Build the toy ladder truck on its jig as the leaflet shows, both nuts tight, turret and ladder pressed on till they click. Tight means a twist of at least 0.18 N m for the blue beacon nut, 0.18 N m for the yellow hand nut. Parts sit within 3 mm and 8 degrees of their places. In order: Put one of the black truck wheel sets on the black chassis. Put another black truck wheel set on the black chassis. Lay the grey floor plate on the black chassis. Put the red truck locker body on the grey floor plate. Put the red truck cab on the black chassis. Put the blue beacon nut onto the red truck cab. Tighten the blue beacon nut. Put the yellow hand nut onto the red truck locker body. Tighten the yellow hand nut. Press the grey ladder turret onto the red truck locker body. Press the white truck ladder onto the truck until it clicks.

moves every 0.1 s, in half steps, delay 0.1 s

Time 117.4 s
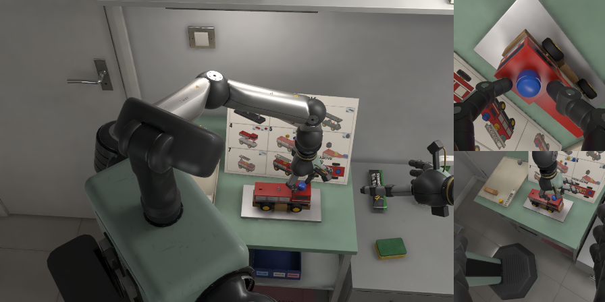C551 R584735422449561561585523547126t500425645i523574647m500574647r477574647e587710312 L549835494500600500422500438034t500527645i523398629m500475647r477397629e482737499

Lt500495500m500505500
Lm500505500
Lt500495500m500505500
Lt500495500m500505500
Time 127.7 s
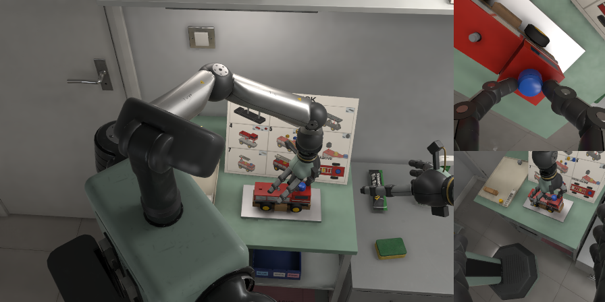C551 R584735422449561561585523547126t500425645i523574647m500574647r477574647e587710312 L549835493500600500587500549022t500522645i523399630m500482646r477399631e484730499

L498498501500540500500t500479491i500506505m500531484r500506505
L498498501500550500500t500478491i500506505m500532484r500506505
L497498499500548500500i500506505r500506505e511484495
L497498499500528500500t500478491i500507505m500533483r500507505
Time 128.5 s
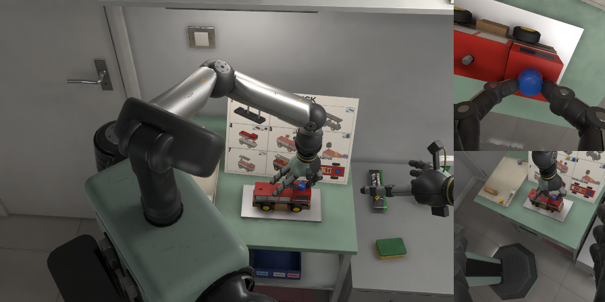C551 R584735422449561561585523547126t500425645i523574647m500574647r477574647e587710312 L549835493500600500599500512019t500520644i523411640m500483646r477411640e485727499

L498498501500524500500
L497498499500546500500
L497498499500558500500
L498498501500556500500
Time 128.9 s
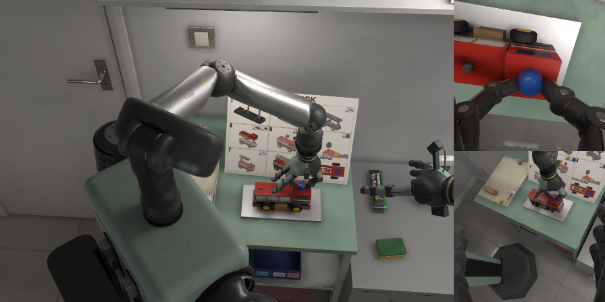C551 R584735422449561561585523547126t500425645i523574647m500574647r477574647e587710312 L549836493500600500599500489019t500520644i523414642m500483646r477414642e486725499

L498496501500534500500
hold
hold
L498498501500524500500
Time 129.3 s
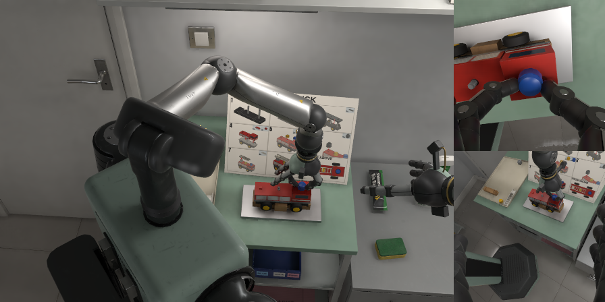C551 R584735422449561561585523547126t500425645i523574647m500574647r477574647e587710312 L549835493500600500595500468019t500520644i523414642m500483646r477414642e487724499

L498498501500550500500
L498498501500560500500
L500498500500556500500
L500498500500536500500
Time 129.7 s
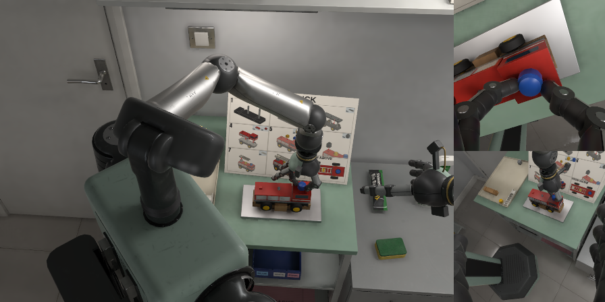C551 R584735422449561561585523547126t500425645i523574647m500574647r477574647e587710312 L549835493500600500578500438019t500520644i523414642m500483646r477414642e488721498

hold
hold
L500498500500524500500
L500498500500550500500
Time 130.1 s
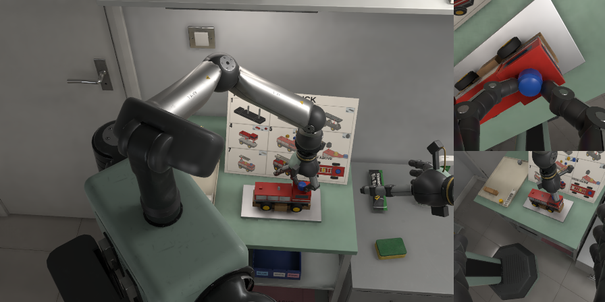C551 R584735422449561561585523547126t500425645i523574647m500574647r477574647e587710312 L549835493500600500570500428019t500520644i523414642m500483646r477414642e489721498

L500498500500560500500
L500498500500556500500
L502498499500534500500
hold
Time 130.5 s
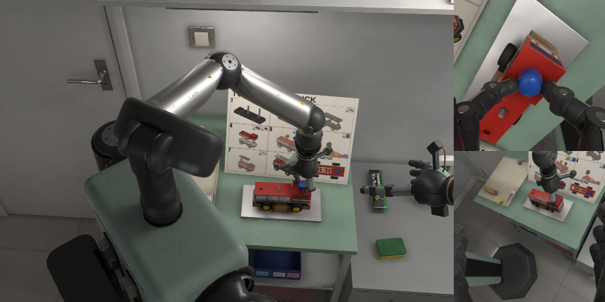C551 R584735422449561561585523547126t500425645i523574647m500574647r477574647e587710312 L549835493500600500535500406019t500520644i523414642m500483646r477414642e490718497

L502498499499502498500
hold
Lt500484493m500527487
Lt500494498m500510497
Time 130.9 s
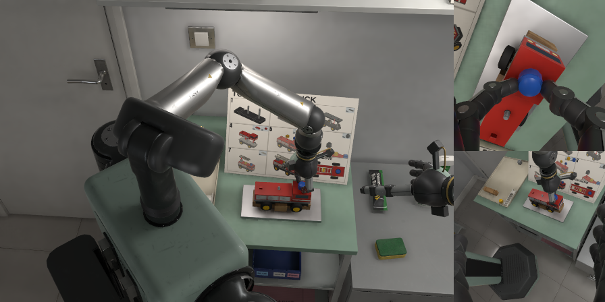C551 R584735422449561561585523547126t500425645i523574647m500574647r477574647e587710312 L549835494500600500533500406020t500520644i523414642m500482646r477414642e490718497

Lt500501500m500500501
L502498499500500500500m500499500
Lt500501500
L499498498m500500499
Lt500503500m500499499
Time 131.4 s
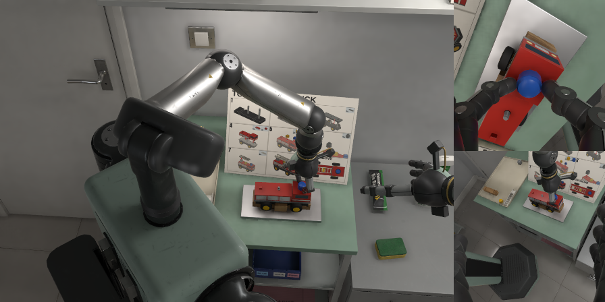C551 R584735422449561561585523547126t500425645i523574647m500574647r477574647e587710312 L550835493500600500533500406025t500522644i523414642m500479647r477414642e490718497

Lt500506500i500495496m500495499r500495496
Lt500507501i500491494m500494500r500492494
Lt500505500i500490493m500496500r500491493
L497498499500494500500t500501500i500489492r500488491
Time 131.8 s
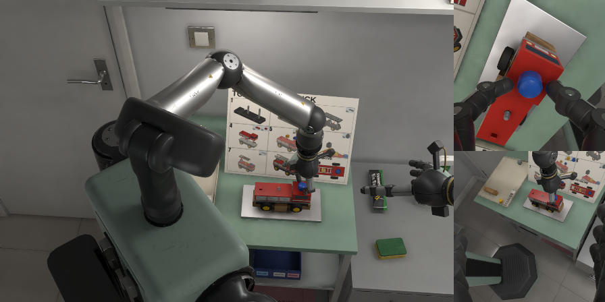C551 R584735422449561561585523547126t500425645i523574647m500574647r477574647e587710312 L550835493500600500533500406035t500528645i523406637m500475646r477408637e490718497

L497498499500468500500t500499500i500494495
L497496499500440500500r500493494
L496496498502416499500i500495496
L496498498501402497500r500498498
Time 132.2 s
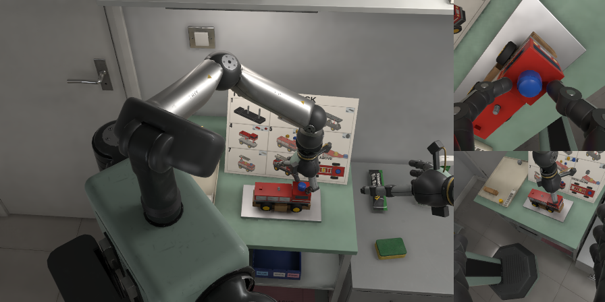C551 R584735422449561561585523547126t500425645i523574647m500574647r477574647e587710312 L550835493500600500568500427034t500527644i523400632m500475646r477399630e488721498

L496500498501398497500
L496500498500396500500
L496498498500394500500e496522498
L498498497502398499500i500498498
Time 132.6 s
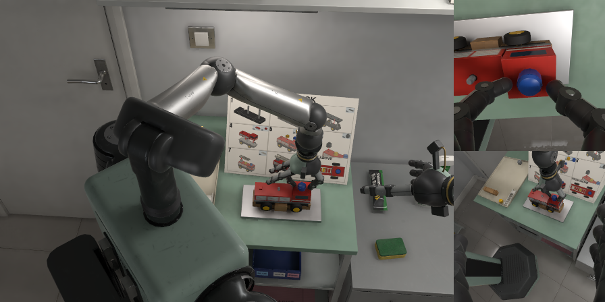C551 R584735422449561561585523547126t500425645i523574647m500574647r477574647e587710312 L549835493500600500600500497034t500527644i523399631m500475646r477397629e486726499

L498500497502410499500
L497502499500428500500
L497502499500458500500
hold
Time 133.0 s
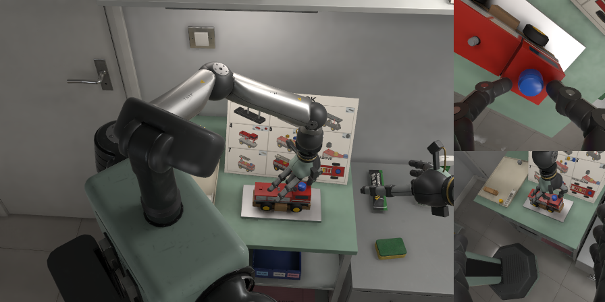C551 R584735422449561561585523547126t500425645i523574647m500574647r477574647e587710312 L549835493500600500587500548034t500527644i523399631m500475646r477397629e485730499

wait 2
Lt500498500i500498498m500503500
Lt500496500m500504500
Lm500504500
Lt500496500i500498498m500504500
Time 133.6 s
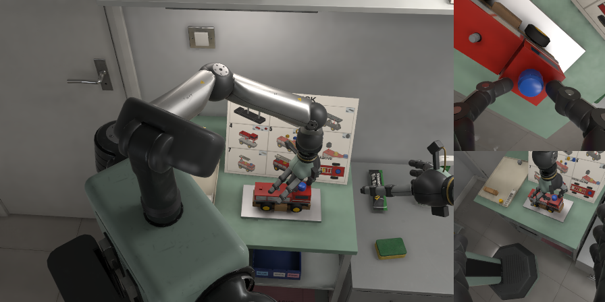C551 R584735422449561561585523547126t500425645i523574647m500574647r477574647e587710312 L549835493500600500587500549030t500525644i523399631m500477646r477397629e485730499

Lt500496500m500504500
Lt500499500m500504500
Lt500501500m500504500
Lt500499500m500501500
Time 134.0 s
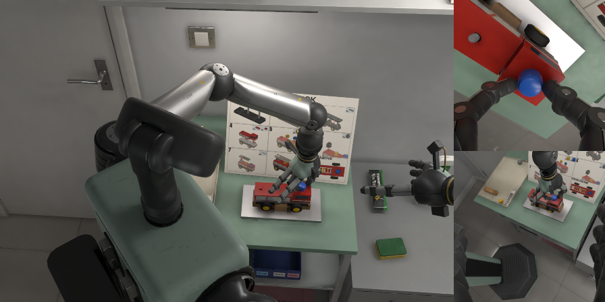C551 R584735422449561561585523547126t500425645i523574647m500574647r477574647e587710312 L549835493500600500587500549024t500523645i523400631m500481647r477398629e485730499

Lt500490497i500499499m500513495r500503503
L497498499t500481493i500502502m500526488r500505504
Lt500476490i500505504m500533482r500506505
Li500507505r500506505
L497496499500510500500t500477490i500507505m500533483r500506505
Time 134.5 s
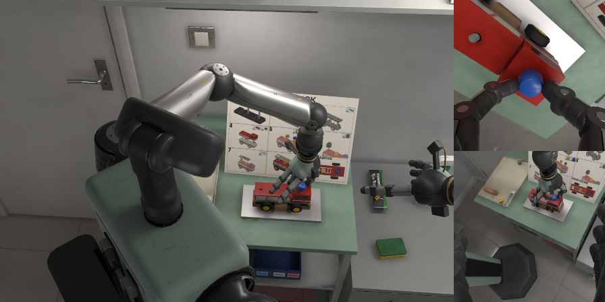C551 R584735422449561561585523547126t500425645i523574647m500574647r477574647e587710312 L549836493500600500587500549020t500521644i523405635m500483646r477403634e485730499

L497496499500532500500i500507505r500507505
L497498499499546498500i500507504r500507505
L497498499499550498500i500507504r500507504
L497496502500538500500m500533482r500507504
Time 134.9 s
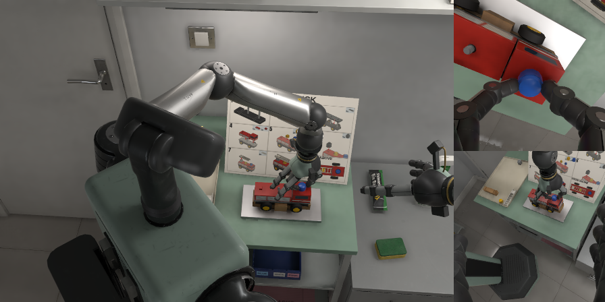C551 R584735422449561561585523547126t500425645i523574647m500574647r477574647e587710312 L549835493500600500598500521019t500520644i523414641m500483646r477411639e485728499

L498496501500518500500i500506503r500507504
L497498499i500506503r500507504
hold
Li500504502r500504502
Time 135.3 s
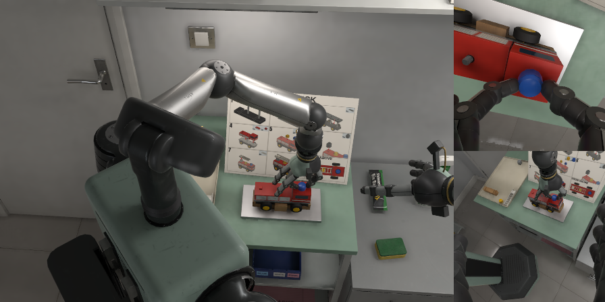C551 R584735422449561561585523547126t500425645i523574647m500574647r477574647e587710312 L549835493500600500599500513019t500520644i523420644m500483646r477419644e485728499

hold
L497498499500514500500
L497498499500538500500
L498496501500554500500r500502500
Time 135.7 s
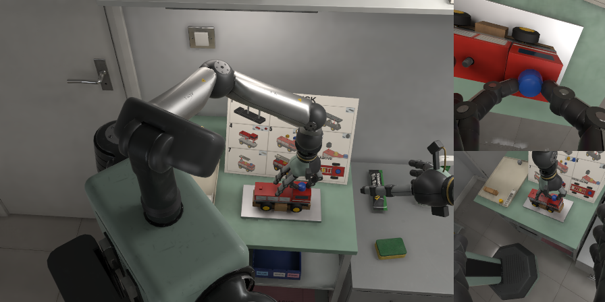C551 R584735422449561561585523547126t500425645i523574647m500574647r477574647e587710312 L549836493500600500600500500019t500520644i523422645m500483646r477420645e485727499

L497496502500558500500
L498498501500546500500
L498498501500522500500
hold
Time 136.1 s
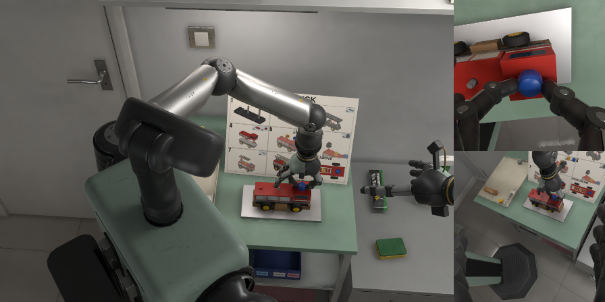C551 R584735422449561561585523547126t500425645i523574647m500574647r477574647e587710312 L549835493500600500595500468019t500520644i523422645m500483646r477423645e486725499

hold
L498498501500524500500e510490494
L498498501500550500500
L498498501500558500500
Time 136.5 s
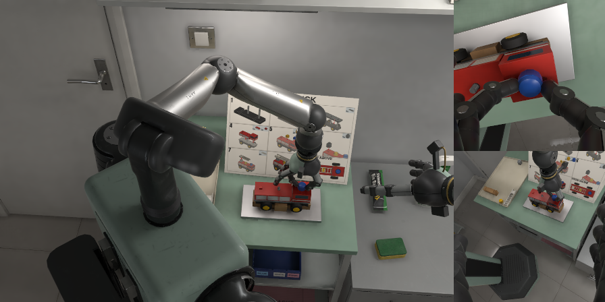C551 R584735422449561561585523547126t500425645i523574647m500574647r477574647e587710312 L549835493500600500587500451019t500520644i523422645m500483646r477423645e487723498

L498498501500554500500
L498498501500536500500
hold
hold
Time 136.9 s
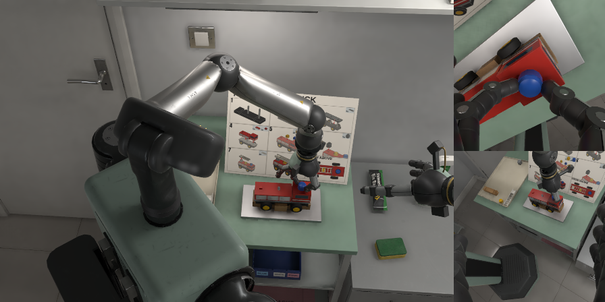C551 R584735422449561561585523547126t500425645i523574647m500574647r477574647e587710312 L549835494500600500571500429019t500520644i523422645m500483646r477422645e488721498

L500498500500524500500
L500498500500550500500
L500498500500558500500
L500498500500554500500
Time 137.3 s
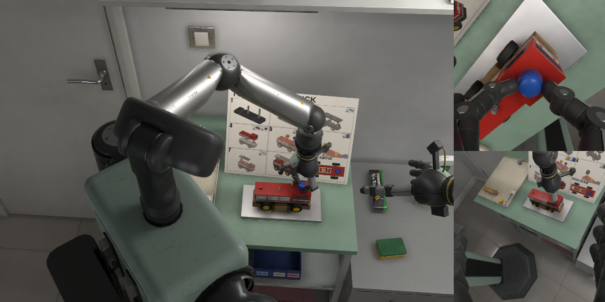C551 R584735422449561561585523547126t500425645i523574647m500574647r477574647e587710312 L549835494500600500547500412019t500520644i523422645m500483646r477422645e489719497

L500498500500534500500
hold
L500496500500502500500
hold
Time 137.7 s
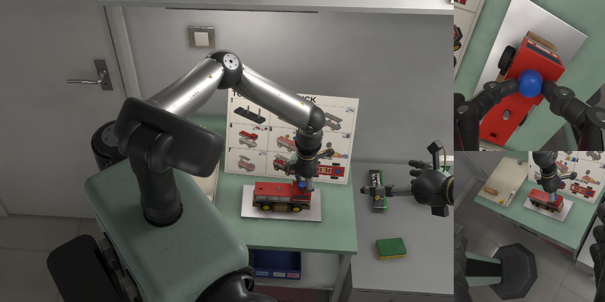C551 R584735422449561561585523547126t500425645i523574647m500574647r477574647e587710312 L549835494500600499533499406019t500520644i523422645m500483646r477422645e490718497

Lt500483493m500526488
Lt500494498m500509497
Lt500501500m500500501
L500498500m500499500
Lt500501500
Lm500500499
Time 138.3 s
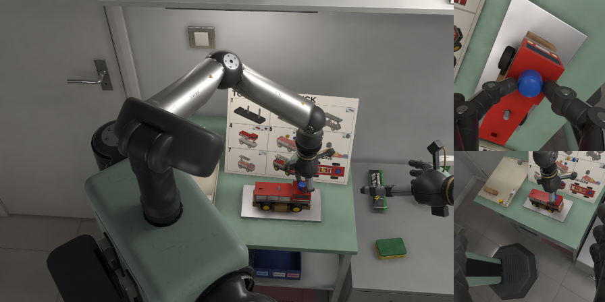C551 R584735422449561561585523547126t500425645i523574647m500574647r477574647e587710312 L550835494500600500533500406024t500522644i523422645m500480647r477422645e490718497

Lt500503500i500497499m500497499r500497499
Lt500505500m500495499
Lt500505500
Lt500503500i500497498m500497500r500496498
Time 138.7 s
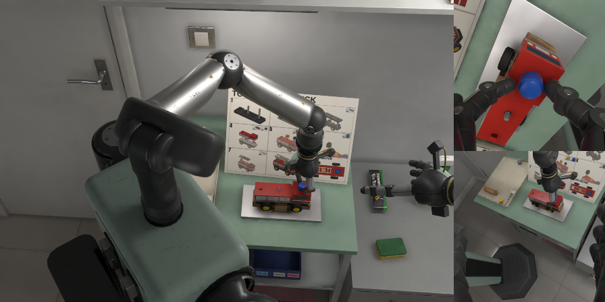C551 R584735422449561561585523547126t500425645i523574647m500574647r477574647e587710312 L550835494500600500533500406031t500526644i523419644m500477646r477420644e490718497

L497498499500496500500t500501500i500489493r500488493
L497496499502470499500i500488492m500499501r500484490
L496494498502440499500i500487491r500484490
L496496498499416498500i500488491r500488492
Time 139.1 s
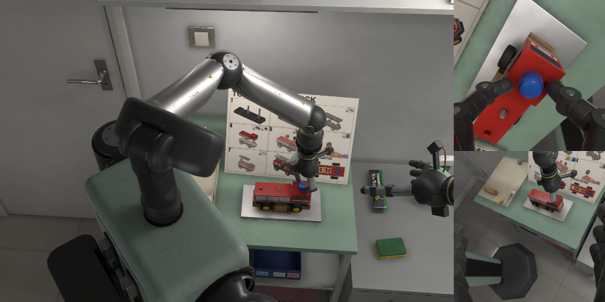C551 R584735422449561561585523547126t500425645i523574647m500574647r477574647e587710312 L550835494500600500554500416034t500527644i523408637m500475646r477405635e489719497

L496498498499402498500r500493494
L496500498502396499500i500494495
L496500498502396499500i500496497r500498498
L498498497500396500500r500496496
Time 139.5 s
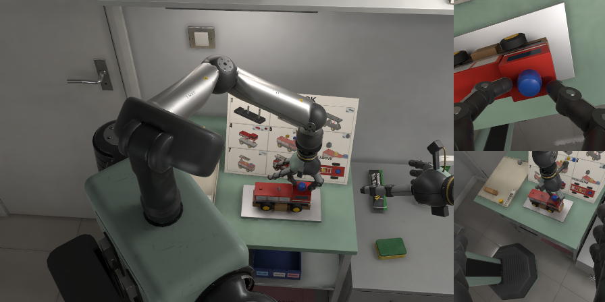C551 R584735422449561561585523547126t500425645i523574647m500574647r477574647e587710312 L549835493500600500597500477034t500527644i523399630m500475647r477401633e486725499

L498498497500400500500r500496496
L498500497502408499500r500496496
L498502497502426499500
L499500498499456498500r500496496
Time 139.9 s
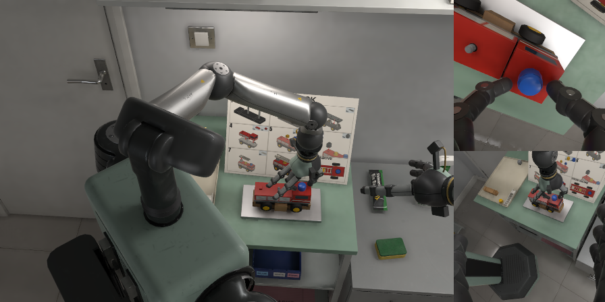C551 R584735422449561561585523547126t500425645i523574647m500574647r477574647e587710312 L550835493500600500590500543034t500527644i523397629m500475647r477401632e485730499

L497500499
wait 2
Lt500498500m500503500r500496496
Lt500496500m500505500
Lm500505500
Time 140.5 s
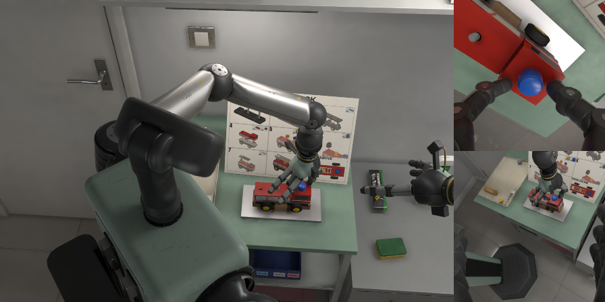C551 R584735422449561561585523547126t500425645i523574647m500574647r477574647e587710312 L550835493500600499587500549033t500526644i523397629m500476647r477401633e484731499

Lt500496501m500505500r500496496
Lt500496501m500505500
Lt500496500m500505500
Lt500498500m500501500
Lt500491497i500502501m500514495r500497497
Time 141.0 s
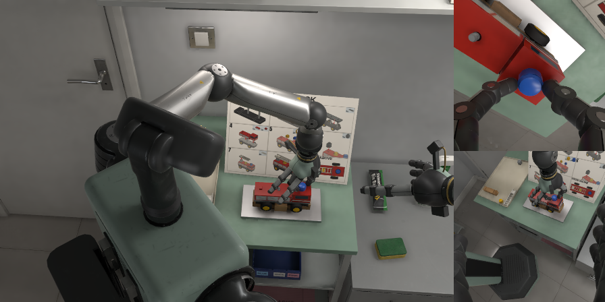C551 R584735422449561561585523547126t500425645i523574647m500574647r477574647e587710312 L550835493500600499587500549022t500522645i523398630m500481647r477402633e484731499

Lt500483493i500504504m500526488r500500499
Lt500476489i500506505m500536480r500503502
L497498499500512500500i500506505m500534481r500504503e511492495
L497498499500532500500t500477490i500506505m500535481r500504503
L497496499500546500500i500506505r500502501
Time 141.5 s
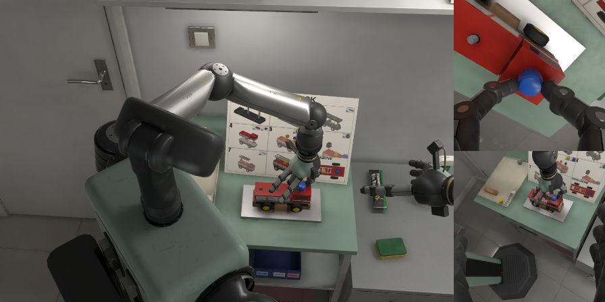C551 R584735422449561561585523547126t500425645i523574647m500574647r477574647e587710312 L550835493500600499592500539019t500520644i523404635m500483646r477410639e485729499

L497496499500550500500i500507505r500501501
L498498501500538500500
L498498501500518500500
Li500504502
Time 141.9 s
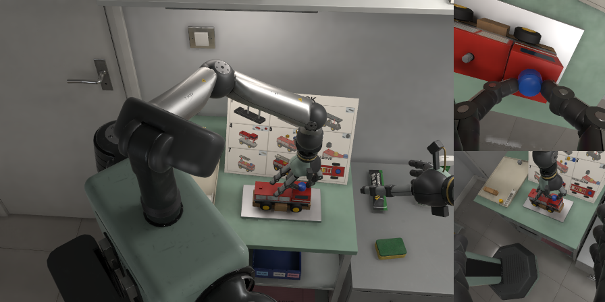C551 R584735422449561561585523547126t500425645i523574647m500574647r477574647e587710312 L549835493500600499599500513019t500520644i523411640m500483646r477412641e486727499

Li500504502r500499499
Li500505503
L497498499500508500500i500505503
L497498499500524500500
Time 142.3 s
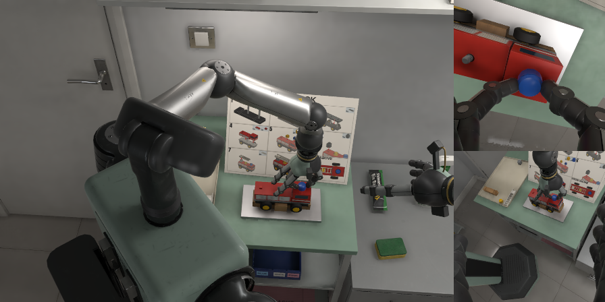C551 R584735422449561561585523547126t500425645i523574647m500574647r477574647e587710312 L549835493500600499599500511019t500520644i523416643m500483646r477415642e486727499

L497498499500534500500
L497498499500536500500
L498498501500530500500
hold
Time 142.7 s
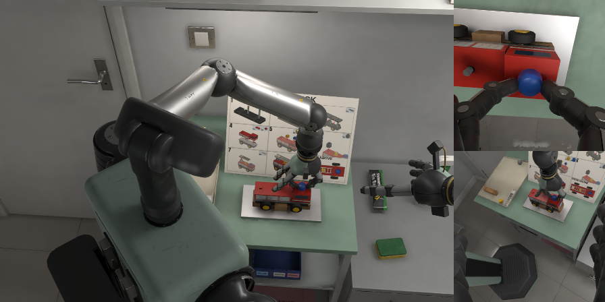C551 R584735422449561561585523547126t500425645i523574647m500574647r477574647e587710312 L549835493500600499599500486019t500520644i523418644m500483646r477415643e486726499

hold
hold
L497498499502512499500
L497498499500522500500
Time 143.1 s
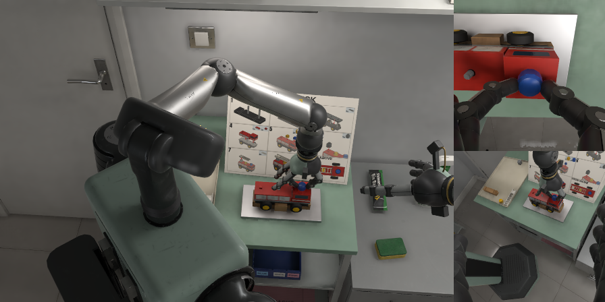C551 R584735422449561561585523547126t500425645i523574647m500574647r477574647e587710312 L549835493500600500598500482019t500520644i523418644m500483646r477415643e486725499

L498498501500526500500
L498498501500524500500
L497498499500514500500
L497498499500506500500
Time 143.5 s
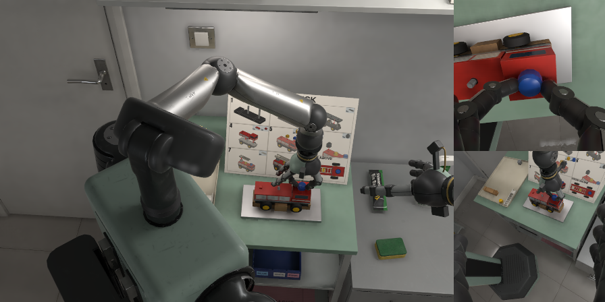C551 R584735422449561561585523547126t500425645i523574647m500574647r477574647e587710312 L549835493500600500595500468019t500520644i523418644m500483646r477415643e487724498

hold
hold
L498498501500516500500
L498498501500530500500
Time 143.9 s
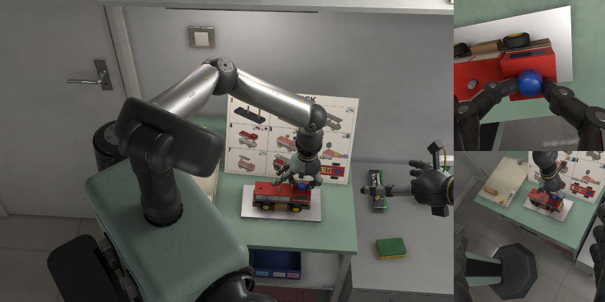C551 R584735422449561561585523547126t500425645i523574647m500574647r477574647e587710312 L549835493499600500593500463019t500520644i523418644m500483646r477415643e487724498

L498498501500522500500
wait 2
Lt500483493m500527487r500497498
Lt500494498m500510497r500499499
Lt500501500m500500501r500499500
Lm500499500
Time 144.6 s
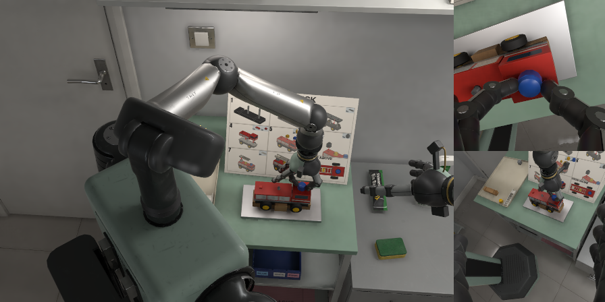C551 R584735422449561561585523547126t500425645i523574647m500574647r477574647e587710312 L549835493499600500589500455021t500520644i523418644m500482647r477417644e488723498

Lt500501500r500498499
Lm500500499
Lt500503500i500497499m500497499r500497498
Lt500507500i500491495m500493500r500493495
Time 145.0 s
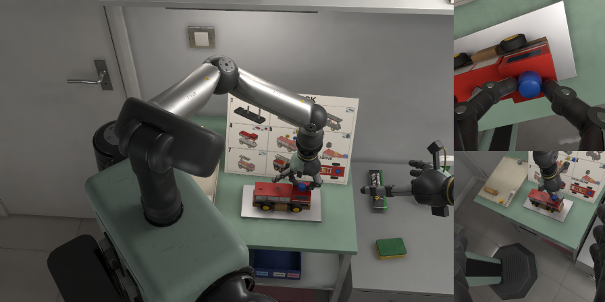C551 R584735422449561561585523547126t500425645i523574647m500574647r477574647e587710312 L550835493499600500589500455025t500522645i523418644m500480647r477415643e488723498

Lt500511500i500490493m500490500r500490493
Lt500507500i500492494m500493500r500491494
Lt500503500i500489491m500497500r500487490
Li500488490r500491493
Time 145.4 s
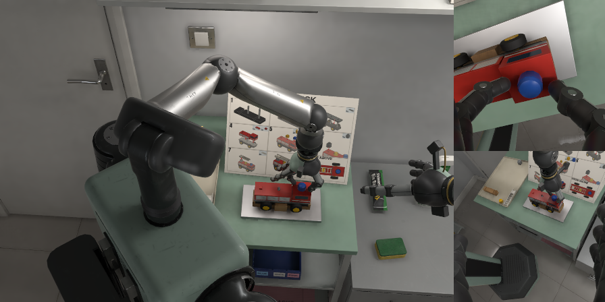C551 R584735422449561561585523547126t500425645i523574647m500574647r477574647e587710312 L549835493499600500589500454041t500531645i523411640m500471647r477408638e488723498

Lr500495496
Lr500496497
Lr500496496
Li500494495r500496496
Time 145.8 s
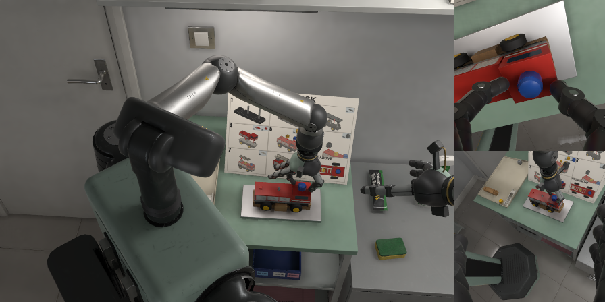C551 R584735422449561561585523547126t500425645i523574647m500574647r477574647e587710312 L549835493499600500589500454041t500531645i523404635m500471646r477401632e488723498

Li500494495
Lt500499500i500494495m500502500
L497492499m500501500
L496484498501500497500t500493499i500500499m500510498r500497497
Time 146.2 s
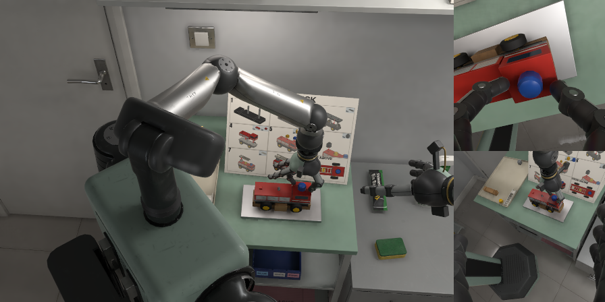C551 R584735422449561561585523547126t500425645i523574647m500574647r477574647e587710312 L549835493499600500589500454040t500530645i523398630m500472646r477401633e487723498

L489474497503494493500t500499500i500499499m500501500r500496496
L479470497506482491500t500498500m500502500
L462468495509466485500t500491498i500502502m500513497r500498498
L445474492512452474500t500499500i500501500m500499500r500496496
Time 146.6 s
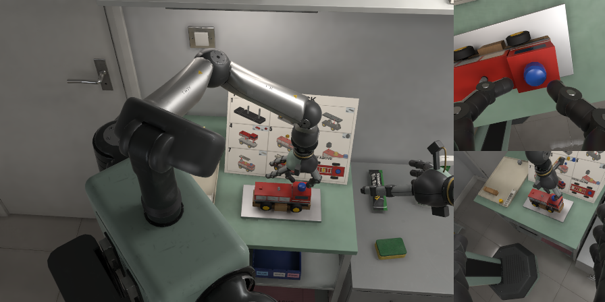C551 R584735422449561561585523547126t500425645i523574647m500574647r477574647e587710312 L546829493506600505594496467031t500527644i523397629m500478646r477402633e479720504

L429484488512438462500i500500499m500497501e395504547
L418492482509430454500t500503501i500498498r500496497
L415496480504424453500
L416500482496424453500i500499500r500496496
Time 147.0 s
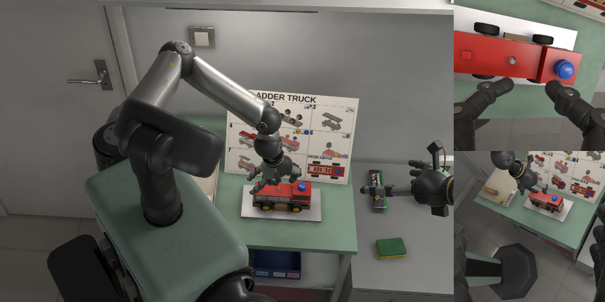C551 R584735422449561561585523547126t500425645i523574647m500574647r477574647e587711312 L529826490530593521593467517033t500526645i523397629m500475647r477401632e455723513

L414504483489422460500r500497497
L412508484480422468500
L411512482474420474500e426516499
L411514482470420479500e439508496
